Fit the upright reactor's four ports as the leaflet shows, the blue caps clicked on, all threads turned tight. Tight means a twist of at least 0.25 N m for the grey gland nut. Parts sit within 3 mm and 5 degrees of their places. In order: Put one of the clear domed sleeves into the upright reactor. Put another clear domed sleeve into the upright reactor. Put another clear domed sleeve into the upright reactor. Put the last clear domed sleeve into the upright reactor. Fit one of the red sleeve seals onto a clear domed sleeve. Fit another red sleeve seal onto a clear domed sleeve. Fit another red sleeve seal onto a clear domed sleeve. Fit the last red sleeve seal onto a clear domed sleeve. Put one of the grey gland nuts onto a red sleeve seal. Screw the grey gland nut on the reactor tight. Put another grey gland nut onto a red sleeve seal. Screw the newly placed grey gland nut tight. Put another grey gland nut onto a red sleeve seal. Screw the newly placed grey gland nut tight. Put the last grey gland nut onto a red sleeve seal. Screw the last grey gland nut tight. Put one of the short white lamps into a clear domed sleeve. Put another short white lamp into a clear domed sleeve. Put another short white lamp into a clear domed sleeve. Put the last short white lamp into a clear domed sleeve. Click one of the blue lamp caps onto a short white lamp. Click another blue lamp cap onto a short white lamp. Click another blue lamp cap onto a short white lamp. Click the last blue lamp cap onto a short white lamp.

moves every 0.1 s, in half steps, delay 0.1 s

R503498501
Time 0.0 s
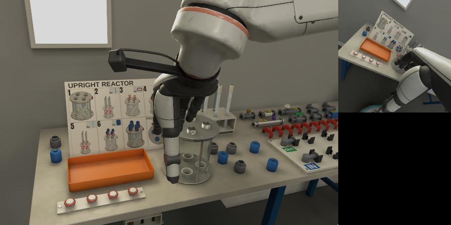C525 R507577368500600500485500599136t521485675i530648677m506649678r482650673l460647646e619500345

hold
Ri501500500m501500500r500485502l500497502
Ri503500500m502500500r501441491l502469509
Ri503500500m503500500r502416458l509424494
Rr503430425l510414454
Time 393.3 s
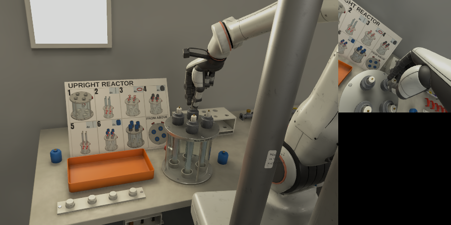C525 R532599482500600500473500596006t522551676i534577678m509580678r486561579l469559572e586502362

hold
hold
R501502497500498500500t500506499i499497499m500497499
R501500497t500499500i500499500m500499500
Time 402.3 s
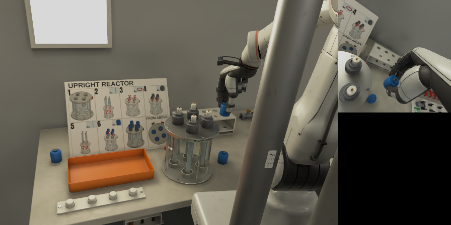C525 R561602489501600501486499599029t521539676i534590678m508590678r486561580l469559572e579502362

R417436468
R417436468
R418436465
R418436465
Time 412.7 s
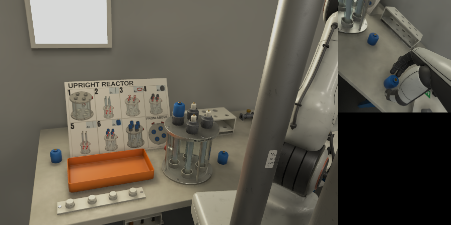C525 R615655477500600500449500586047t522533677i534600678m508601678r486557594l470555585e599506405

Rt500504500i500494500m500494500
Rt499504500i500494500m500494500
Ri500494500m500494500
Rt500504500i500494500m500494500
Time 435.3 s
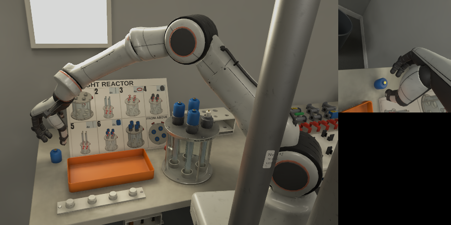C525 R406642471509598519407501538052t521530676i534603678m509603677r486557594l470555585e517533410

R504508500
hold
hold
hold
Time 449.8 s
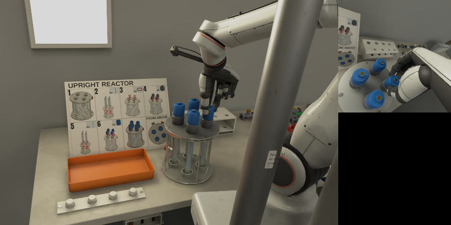C525 R543599469500600501545499589029t521541676i534591678m507592677r486558582l470558574e594504359

R501532497t505540485m500480492r500502499l500501499
hold
hold
R503520496r499502499
R503510496
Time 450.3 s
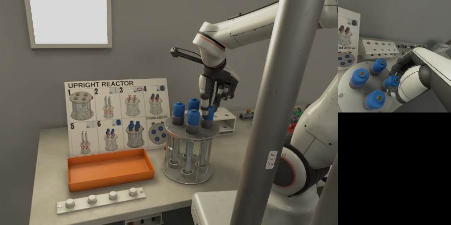C525 R543599469499600501545499589029t521541676i534590677m507592677r486560580l469559572e594504360

R501502497
R501496497
R501494497
hold
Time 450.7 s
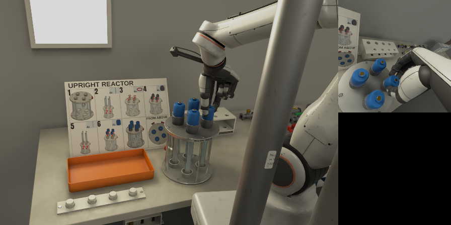C525 R543599469500600500545500589029t522541676i534591677m507592677r485561580l469559572e594504359

hold
R502498499t502521494i498490497m500490496
R502498499498498501500t500499500i500499500m500499500
R502498499498496501500i500501500m500501500
Rt500499500i500501500m500501500
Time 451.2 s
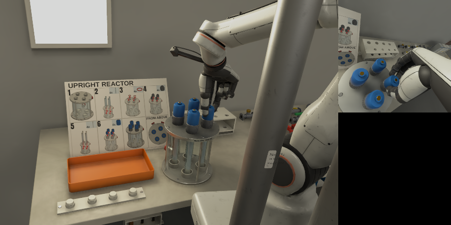C525 R543599469500600500543500590033t522538676i534592678m508593678r485561580l469559572e594504359

R501500497500498500500t500499500i500502500m500502500
Rt500498500i500502500m500502500
Rt499494500i500506500m500506500r500499502l501498504
Rt499496500i499506500m501506500r500497509l500498504
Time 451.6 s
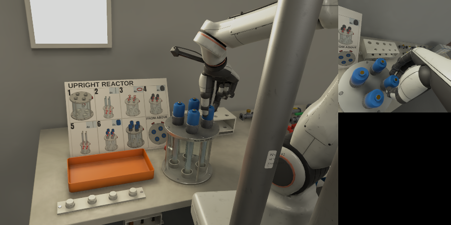C525 R543599468500600500543500590039t522536676i534596678m508597678r485561580l469559573e595504359

R501498502i500503500m501503500r500499507l501497508
R501482502r500499504l500499505
R502462499t500497500i500503500m501502500r500500503l501500504
R504438491t500491500i500509500m500508500r500500503l501500502
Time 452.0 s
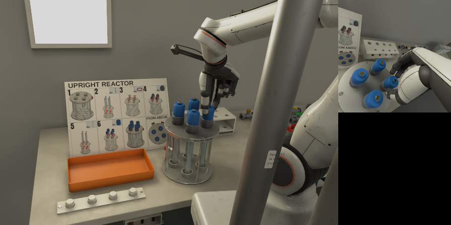C525 R543595469500600500543500590046t521533676i534600678m509600678r486558588l469556580e595505357

R507422483t500486500i500514500m500513500r500500503l501500502
R513418467t500488500i500511500m500512500r500500503l500500502
R519424453m500507500l500500502
R520432445i500502500r500499502
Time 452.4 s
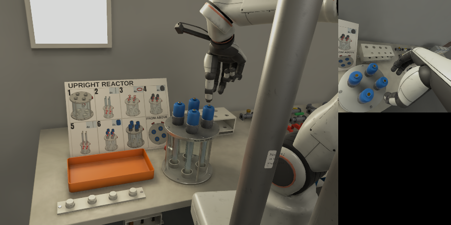C525 R545580463500600501543500590072t521520676i534613678m509614678r486558591l469556583e600507352

R519438448r500499502l501499501
R516452461l501499501
R510468475
R505484487
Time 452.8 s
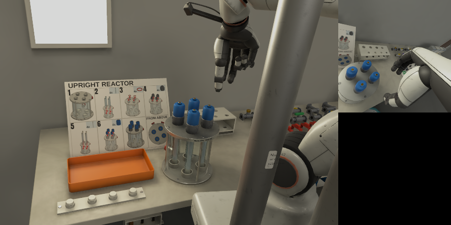C525 R549567453499600501543499590075t521518676i534614678m509615678r486557593l470555584e610513346

hold
hold
hold
hold
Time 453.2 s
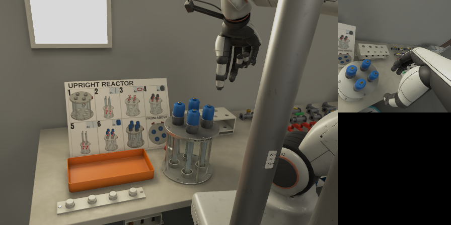C525 R549566452500600500542500591075t521518676i534614678m509615678r486557594l470555585e611514345

hold
hold
hold
hold
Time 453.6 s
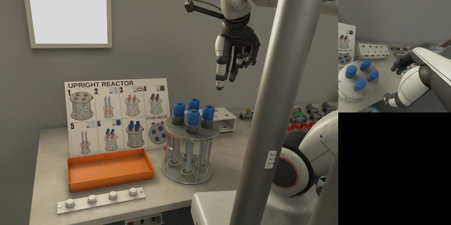C525 R549566452500600500543500591075t521518676i534614678m509615678r486557594l470555585e610514346

hold
hold
hold
hold
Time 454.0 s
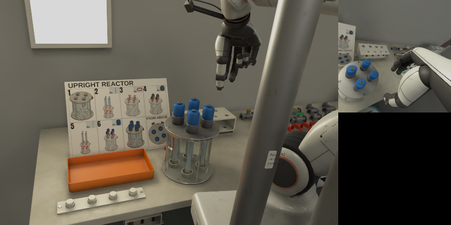C525 R549566452500600500543500591075t521518676i534614678m509615678r486557594l470555585e610514346

done
